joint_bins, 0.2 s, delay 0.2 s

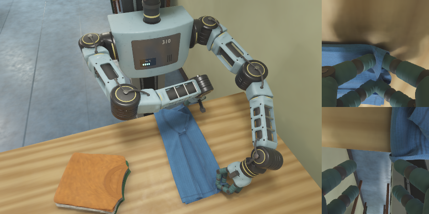R joints 84 -8 -100 93 -72 70 4, 211 156 869, -42 12 -90, 0 -99 -14, 43, tips 18 -30 131, 19 30 131, -19 30 131, -19 -30 131. L joints 80 21 -97 45 -64 67 17, 614 119 825, 0 -43 -90, 100 0 0, 0, tips 19 10 128, 19 -7 127, -19 -5 127, -19 5 127. Torso joints 660. Base. Camera 711 -173 1567, -57 19 -80, 30 95 1

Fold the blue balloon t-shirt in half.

124 127 123 125 125 125 126 100 128 128 128 128 128 128 128 128 128 128 128 128 128 128 128 128 128 128 128 0 128 128 128 128 128 128 128 128 128 128 128 128 128 128 128 128
